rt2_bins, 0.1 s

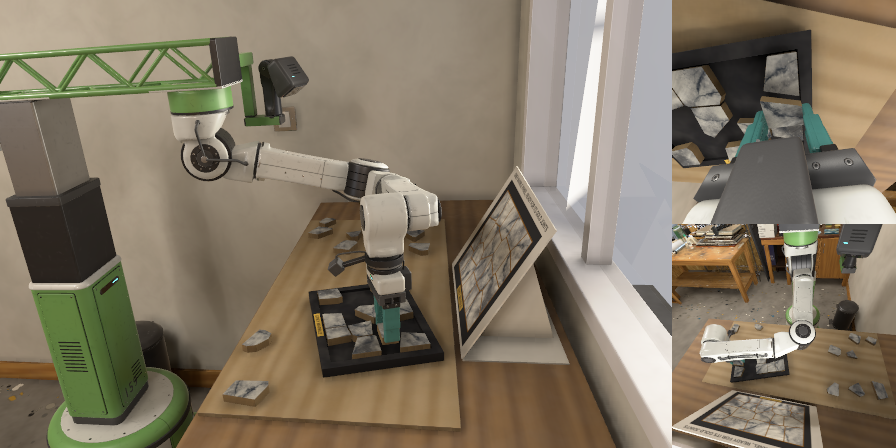R 748 -288 71, 0 0 -100, 31 -95 0, 51. Base. Camera 809 -1148 605, -16 92 -35, 99 14 -7

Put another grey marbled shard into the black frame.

0 128 128 125 129 128 127 145 128 128 128
